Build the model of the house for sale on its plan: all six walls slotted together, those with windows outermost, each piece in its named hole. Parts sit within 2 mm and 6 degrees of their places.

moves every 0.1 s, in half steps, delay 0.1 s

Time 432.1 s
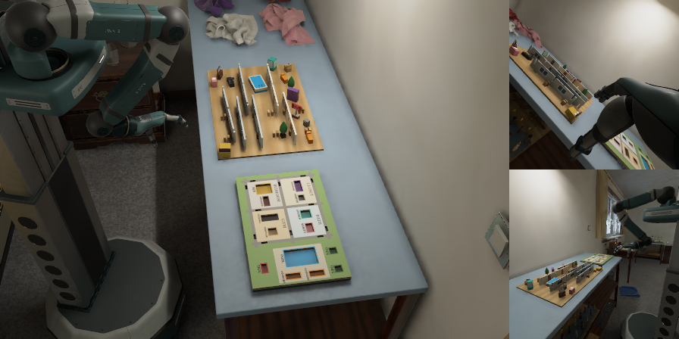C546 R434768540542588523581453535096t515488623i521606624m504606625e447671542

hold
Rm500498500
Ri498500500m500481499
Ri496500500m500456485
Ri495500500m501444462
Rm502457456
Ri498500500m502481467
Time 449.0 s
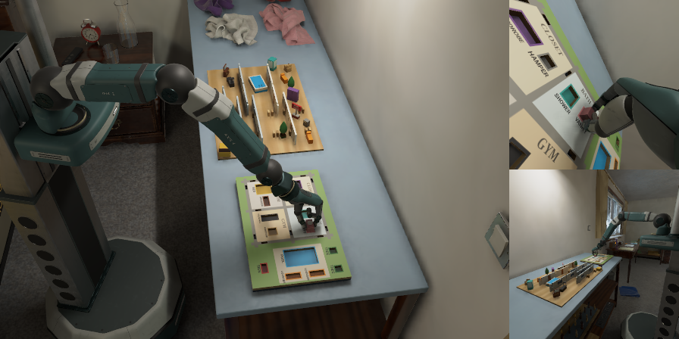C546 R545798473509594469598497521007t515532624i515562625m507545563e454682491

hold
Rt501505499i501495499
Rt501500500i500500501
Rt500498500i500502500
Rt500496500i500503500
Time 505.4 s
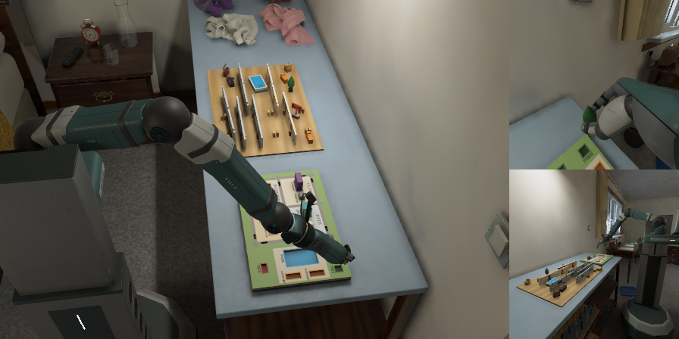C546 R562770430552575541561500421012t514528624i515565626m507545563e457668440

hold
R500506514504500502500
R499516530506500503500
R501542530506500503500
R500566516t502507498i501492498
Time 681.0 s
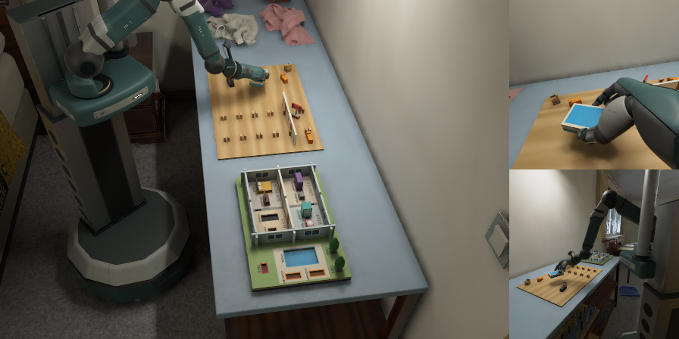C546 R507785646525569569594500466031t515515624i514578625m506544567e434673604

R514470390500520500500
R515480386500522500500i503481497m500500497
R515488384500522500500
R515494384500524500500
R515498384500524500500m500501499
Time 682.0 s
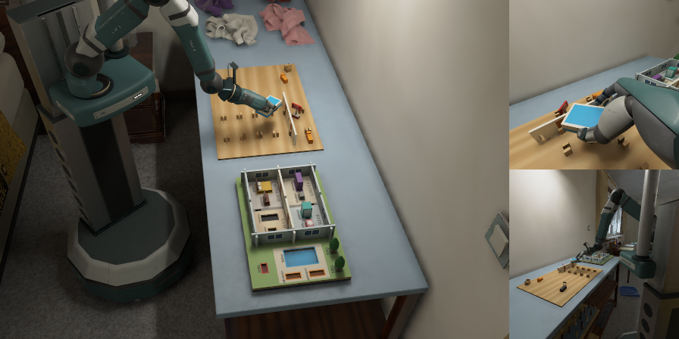C546 R515778588549568555574501433032t515515624i516578625m506545563e433663577

R515500380500524500500
R515500380500524500500
R515498382500522500500
R515498382498522500500
R515500382500522500500
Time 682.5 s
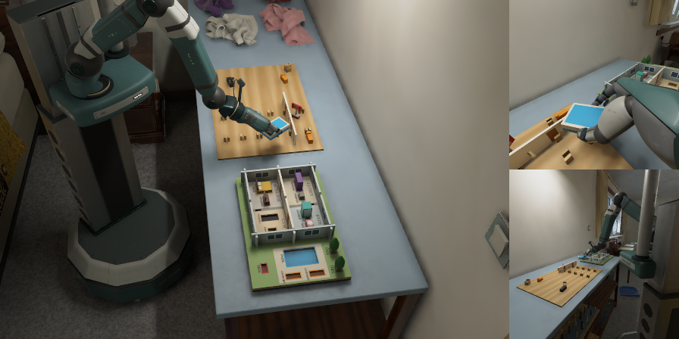C546 R520778559558568544560501420032t515515624i516578625m506545563e434664564

R515500380500522500500
R515500382500520500500
R515498382498520500500
R515498382500518500500
R513500382500518500500
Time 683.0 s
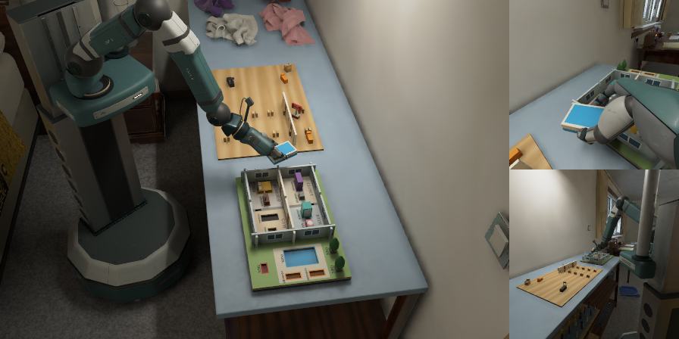C546 R524778529565568533545501410032t515515624i516578625m506545563e434667552

R513500382500518500500
R513500380500518500500
R515498380500516500500
R515498382500516500500
R515498382500516498500
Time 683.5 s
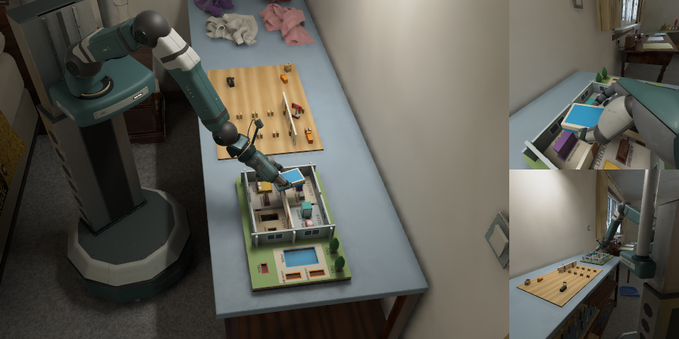C546 R529778499569569523530501405032t515515624i516578625m506545563e434674540

R513500382500514498500
R513500382498514500500
R513500382500514500500
R513504384500514500500
R513510384500512500500
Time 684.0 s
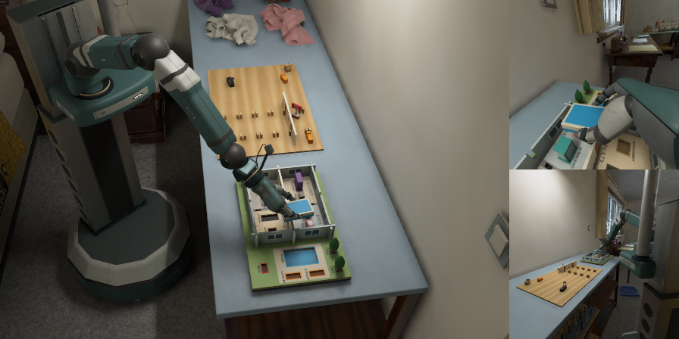C546 R533778470572568514518502402032t515515624i516578625m506545563e434685529

R514524388498512500500
R512540396498510498500
R506566431
R502578466500504498500
R499558488
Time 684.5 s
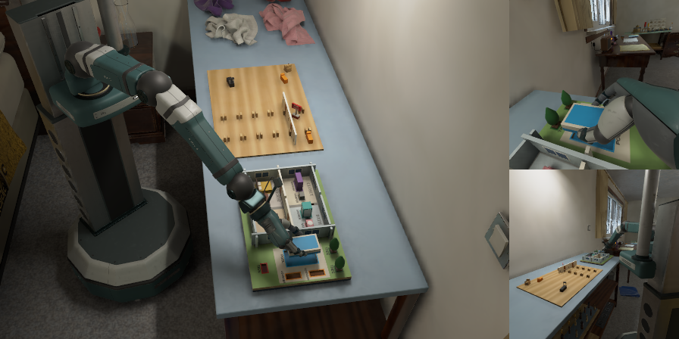C546 R536789446572569508510501401032t515515624i516578625m506545563e435707519

hold
Rt503520497i501481497
hold
hold
hold
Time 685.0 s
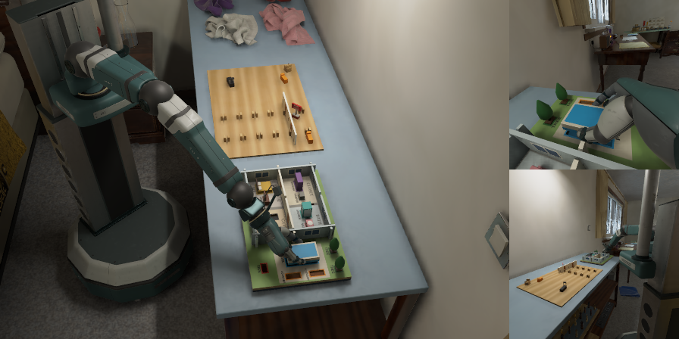C546 R536794445573568508509501400031t517515625i514579625m506545563e435714518

hold
hold
R498500500
Rt500519497
hold
hold
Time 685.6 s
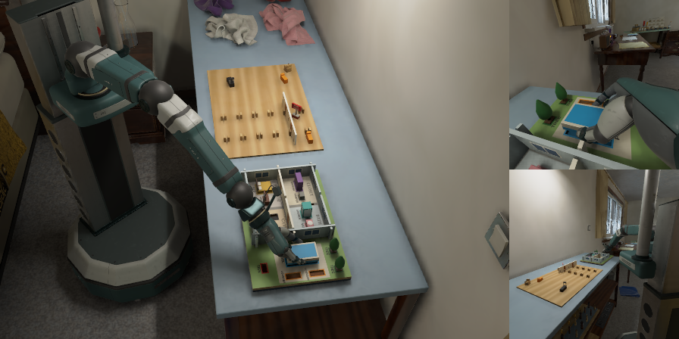C546 R536794445573568508509501400031t517515625i514579625m506545563e435714518

R500504502498498502500
R498510502
R498512502
R498510500
hold
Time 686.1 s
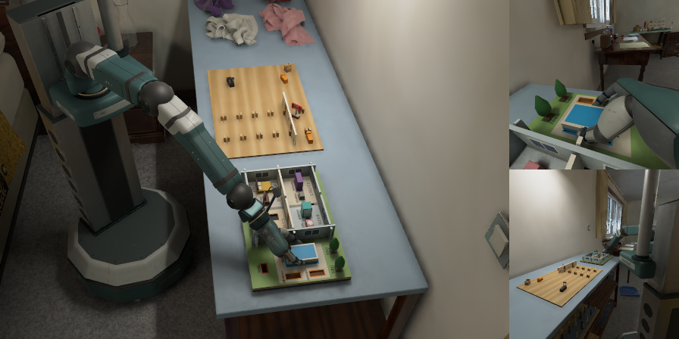C546 R535796446572569508510500401031t516515625i514579625m506545563e435715518

R498502500
R500502500
R502502500
R502504500
R500506500
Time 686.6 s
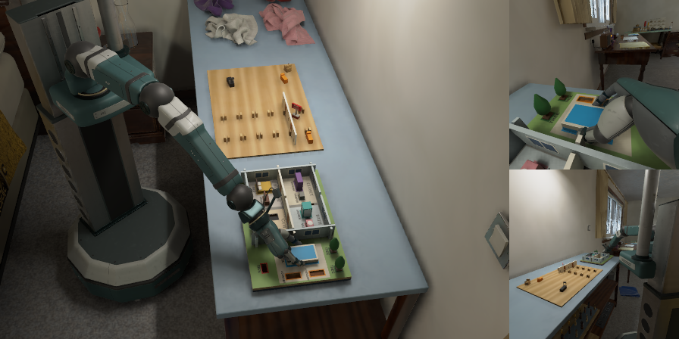C546 R536797446572569508510500401031t516515625i514578625m506545563e435716518

R498506500t500519497
R500504500498498500500
R500502500
hold
hold
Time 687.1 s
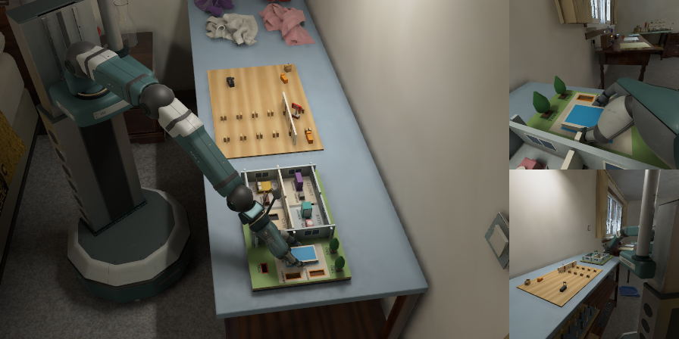C546 R535798446572569508511500401032t516515625i514578625m506545563e435718518

Rt499510499i501490499
Rt500501500i500500501
Rt500498500i500502500
Rt500496500i500504500
Rt500496500i500504500
R500500502i500503500
Rt500496500
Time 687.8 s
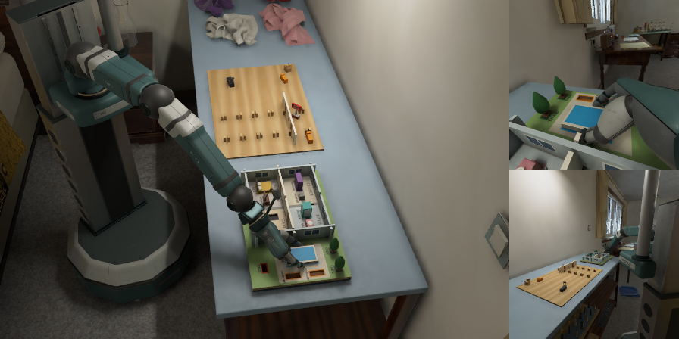C546 R535798446572569507511499401036t516513625i514582626m506545563e435718518

hold
Rt500495500
Rt500495499
R498490502t500494499
R498476502
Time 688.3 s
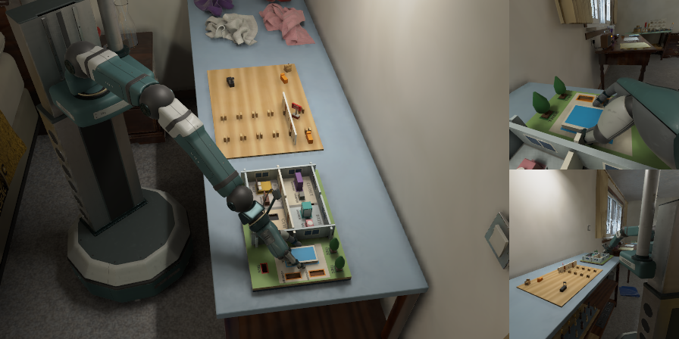C546 R536798446572569508511500401037t516512625i514584626m506545563e435718518

R498456502t501492499
R498442500
R498428500t501491500
R498418502
R498430502t500496500m500500502
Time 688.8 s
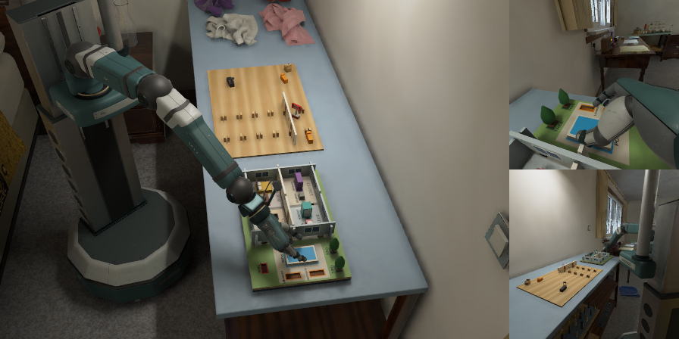C546 R536787446572569507511499401040t516509624i514584626m506545563e434708519

R500464500t500503500i501500500m500499506
R500492498t499505500m500498507
R500502498t499505500m500499507
R498500498m500500506
R500500518498496502500t500503500i501497500
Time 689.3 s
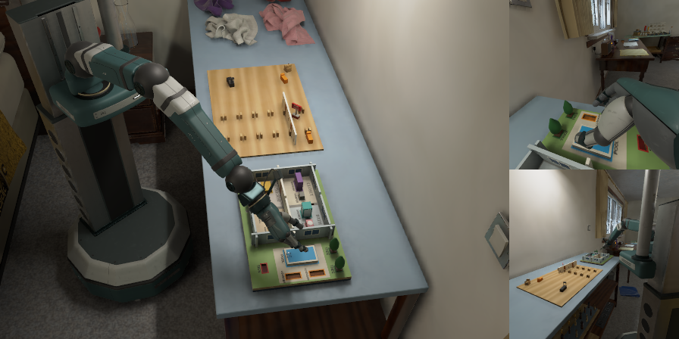C546 R536778446572569508511499401040t516509624i515584626m506543570e433701520

R504500554494490505500t500513500i501487499m500500501
R508498590491482507500t500505500i500496500m500500501
R511496612487476512500t500499500i500502500m500500501
R511496619485472512500
R512498621481470512500i500504500
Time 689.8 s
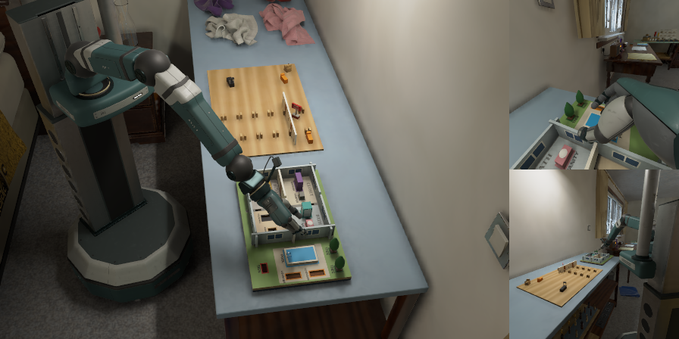C546 R536778458568572510520495402028t515517624i516576625m506543573e435692525

R511498619479468514500
R513498617479468514500
R513498613479468512500
R510500610479468512500
R510498606479468512500
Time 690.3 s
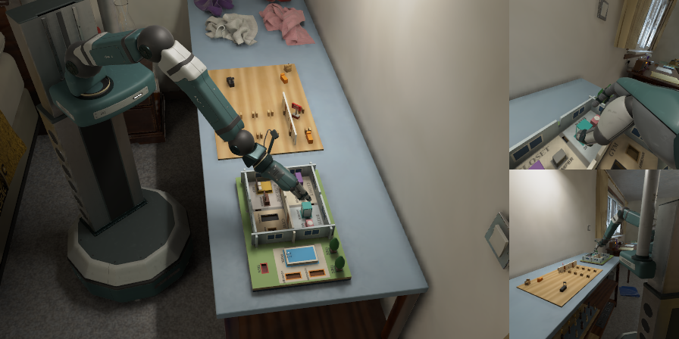C546 R538778490555582514549482415036t515512624i515582626m506543574e437681537

R510498604477468511500
R511498601477468511500
R511498599477468511500
R509498598477468509500
R509500594477468507500
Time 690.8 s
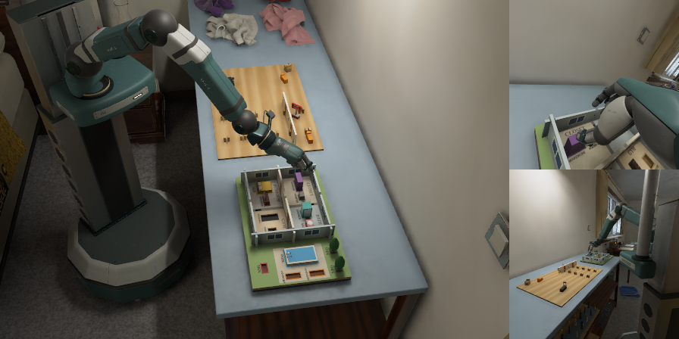C546 R540778516543590510573473437036t515512624i515582626m506543574e438676547

R509500594477468507500
R508498592477468507500
R506498592477468507500
R506500592477468507500
R508500592476468505500
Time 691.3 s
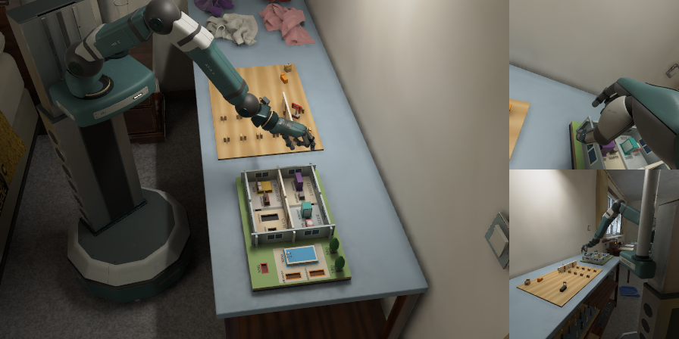C546 R542778538535594501588467467036t515512624i515582626m506543574e439673557

R506500590476468505500
R506500590476468503500
R504500590476468503500
R504500590476468503500
R504500592476468501500
